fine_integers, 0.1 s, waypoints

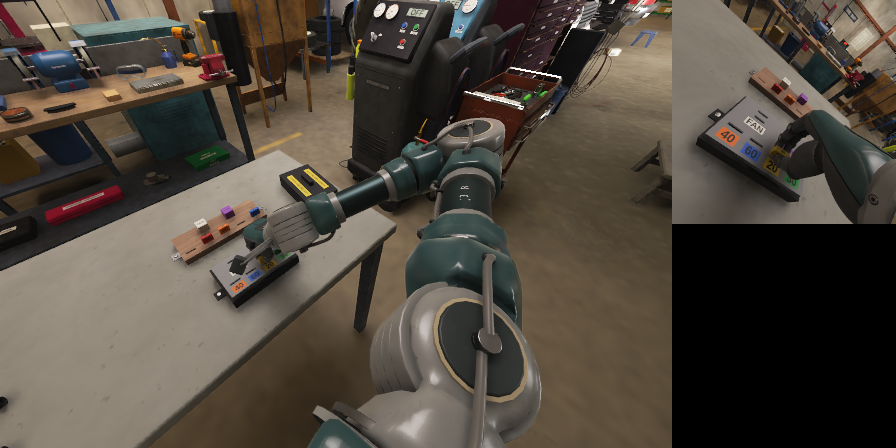R 446 -263 61, 11 -1 -99, 99 -12 11, 3, tips 14 37 124, 23 56 125, 6 55 125, -10 43 56, -22 41 51. Base. Camera 95 -69 551, 40 -57 -72, -82 -57 0
44582,-26274,6104,22849,20267,1181,329,1446,3734,12408,2308,5622,12493,610,5502,12481,-1010,4259,5608,-2180,4142,5129,0,0,0

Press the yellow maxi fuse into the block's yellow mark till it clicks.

44433,-26383,5181,23078,20201,1070,0,1750,5828,11509,2144,4659,12120,593,4437,12059,-1021,4283,5573,-2128,4100,5172,4,2,5
